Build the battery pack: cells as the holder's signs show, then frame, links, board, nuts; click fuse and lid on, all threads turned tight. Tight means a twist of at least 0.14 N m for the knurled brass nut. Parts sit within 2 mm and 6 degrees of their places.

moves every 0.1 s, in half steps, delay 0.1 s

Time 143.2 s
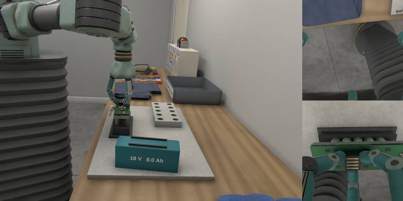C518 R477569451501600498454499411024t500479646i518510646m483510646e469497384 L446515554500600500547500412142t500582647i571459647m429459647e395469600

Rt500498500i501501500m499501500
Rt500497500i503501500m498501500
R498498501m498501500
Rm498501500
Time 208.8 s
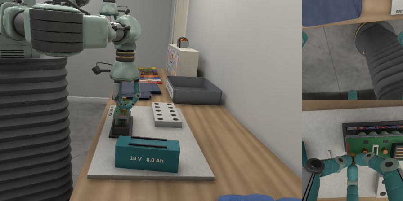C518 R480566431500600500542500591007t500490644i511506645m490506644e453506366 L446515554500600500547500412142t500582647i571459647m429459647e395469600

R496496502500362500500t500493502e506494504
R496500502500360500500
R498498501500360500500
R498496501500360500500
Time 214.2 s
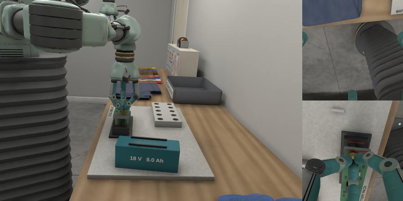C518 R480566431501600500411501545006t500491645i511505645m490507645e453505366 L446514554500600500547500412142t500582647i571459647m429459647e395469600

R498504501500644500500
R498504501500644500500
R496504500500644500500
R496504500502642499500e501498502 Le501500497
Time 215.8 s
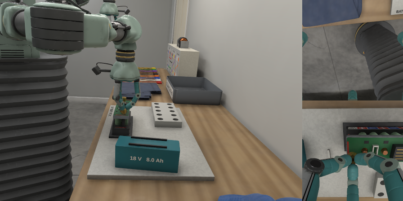C518 R481566431500600500537500593008t500488645i511506645m490506645e453506366 L446515554500600500547500412142t500582647i571459647m429459647e395469600

R496496502500360500500
R498498501500358500500
R498498501500358500500
R498498501500360500500
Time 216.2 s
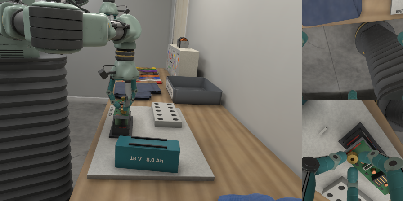C518 R480565431500600500452500588023t500481647i516510647m483510646e453505366 L446514554500600500547500412142t500582647i571459647m429459647e394469600

R498496501500360500500
R496496502500360500500
R496496502500358500500e504492504 Le504504498
R496498502500358500500
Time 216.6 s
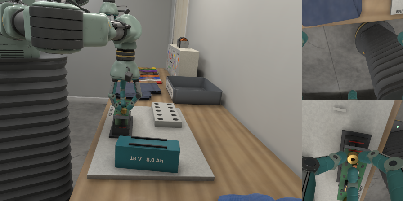C518 R480565431500600500402500518023t500481647i517510647m483510646e453505366 L446515554500600500547500412142t500582647i571459647m429459647e395469600

R499498503502360499500
R496498502500360500500
R496496502500360500500
R496496500500358500500
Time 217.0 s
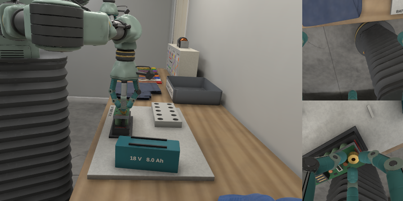C518 R480566431500600500424500435023t500481647i517510647m483510646e453504366 L446515554500600500547500412142t500582647i571459647m429459647e395469600

R497496499500360500500
R497498499500360500500
R496498502500360500500
R496498502502358499500e504492503 Le505502497
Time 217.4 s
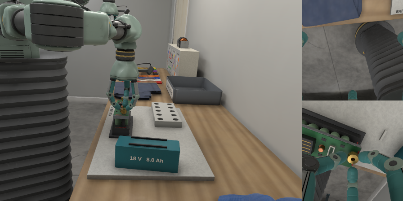C518 R480565431500600500502500400023t500481647i517510647m483510646e453504366 L446515554500600500547500412142t500582647i571459647m429459647e395469600

R496496502502358499500
R497496499500360500500
R496496500500360500500
R497498499500360500500
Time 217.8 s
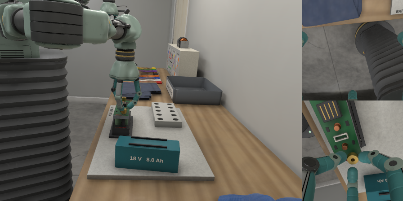C518 R480566431500600500579500438023t500481647i517510647m483510646e453503366 L446515554500600500547500412142t500582647i571459647m429459647e395469600

R498496501500358500500
R497498499500366500500
R496502502500408500500
R496506502500456500500t500504500i496498500m503498500
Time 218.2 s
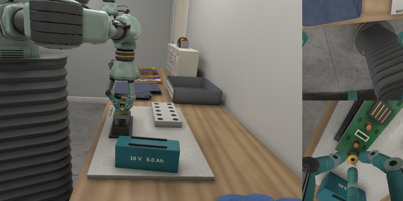C518 R480566431500600500598500521023t500481647i517510647m483510646e453503366 L446515554500600500547500412142t500582647i571459647m429459647e395469600

R496506502t500505500i495497500m504498500
Rt500505500m504498500
R497500499t500505500i495497500m504498500
Rt500502499i496498498m503498499
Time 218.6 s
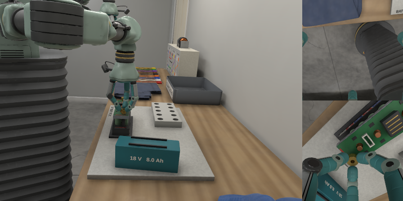C518 R480567431500600500592500540015t500485647i513508647m486508647e453503366 L446515554500600500547500412142t500582647i571459647m429459647e395469600

Rt500505497i492495495m507496496
Rm507496496
Ri493496496
R497502499500508500500
R496502500500550500500i495498498
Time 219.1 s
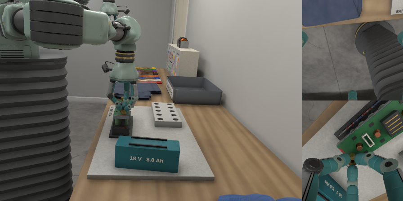C518 R480567431500600500592500540009t500488645i511506645m488507646e453503366 L446515554500600500547500412142t500582647i571459647m429459647e395469600

R496502500500596500500i495497498
R496502502500630500500t500503499i493497497m506497497
R496502502500640500500t500503498i492497496m507496496e504498504
R496502500500642500500t500504499i491497496m508495496
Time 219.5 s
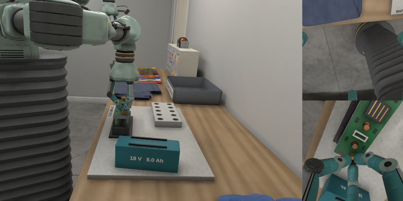C518 R480567431500600500600500493007t500490644i511504645m489507645e453504366 L446515554500600500547500412142t500582647i571459647m429459647e395469600

R496502500500642500500t500504498i490496495m509494495
R496502500500642500500t500505498i489496494m510493494
R496504500501642502500i488495493m511493493
R496502502501642502500t500506497i487494493m512492493
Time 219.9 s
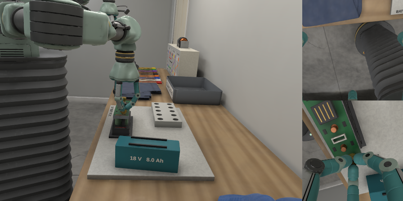C518 R480567431501600500558500419007t500491644i511504645m489507645e453504366 L446515554500600500547500412142t500582647i571459647m429459647e395469600

R496502502501644502500t500507496i486494491m513491492
R496502502498644501500i485493491m514491491
R496502502498642501500t500508495i484493490m515490490
R496502502500642500500t500509495i483492490
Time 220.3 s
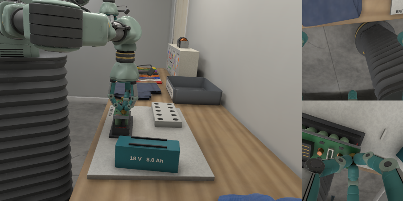C518 R481567431500600500473500404007t500491644i511504645m489508645e453505366 L446515554500600500547500412142t500582647i571459647m429459647e395469600

R496502502500642500500e504498503 Le501500497
R496502502500642500500
R496502502500642500500
R496502502500642500500
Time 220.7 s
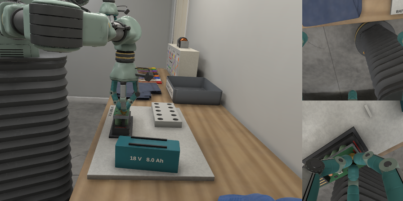C518 R480567430500600500409500459007t500491644i511504645m490507645e453504366 L446515554500600500547500412142t500582647i571459647m429459647e395469600

R496502502500642500500
R498502501500642500500
R498502501500644500500
R498502501500644500500
